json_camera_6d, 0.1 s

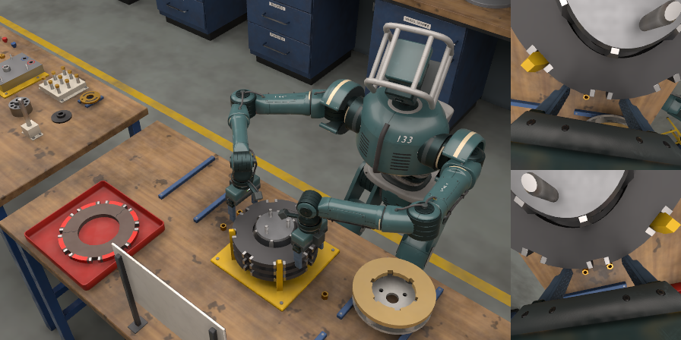R -37 126 1877, 1 73 69, -69 51 -52, 90. L 161 251 1734, 6 76 65, 69 -50 52, 90. Base. Camera 1490, -3 -74 -68
{"right": {"position": [-0.037, 0.126, 1.877], "rotation": [0.725, 0.466, -0.506, -0.688, 0.506, -0.520], "gripper": 0.090}, "left": {"position": [0.161, 0.251, 1.734], "rotation": [-0.721, -0.422, 0.550, 0.691, -0.501, 0.522], "gripper": 0.090}, "base": [0.000, 0.000, 0.000]}

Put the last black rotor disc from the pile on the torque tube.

{"right": {"position": [-0.039, 0.125, 1.880], "rotation": [0.720, 0.451, -0.526, -0.693, 0.507, -0.514], "gripper": 0.089}, "left": {"position": [0.165, 0.252, 1.733], "rotation": [-0.728, -0.436, 0.529, 0.685, -0.505, 0.525], "gripper": 0.089}, "base": [0.000, 0.000, 0.000]}
